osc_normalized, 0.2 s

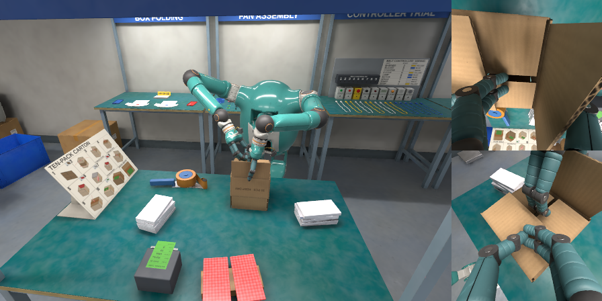R 532 7 212, 30 63 -72, 90 -43 0, 0, tips 0 -6 144, 12 3 146, -12 0 144. L 628 60 199, 5 -20 -98, 97 25 0, 59, tips 0 38 145, 12 -38 147, -12 -38 147. Base. Camera 1474 288 765, -82 -33 -46, -37 93 -1

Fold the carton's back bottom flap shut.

[0.001, 0.000, -0.014, 0.000, 0.000, 0.000, 1.00, 0.000, 0.000, 0.000, 0.000, 0.000, 0.000, 0.000, 0.000, 0.000, 0.000, 0.000, 0.000, 0.000, 0.000, 0.000, 0.03, 0.000, 0.000, 0.000, 0.000, 0.000, 0.000, 0.000, 0.000, 0.000, 0.000, 0.000, 0.000]
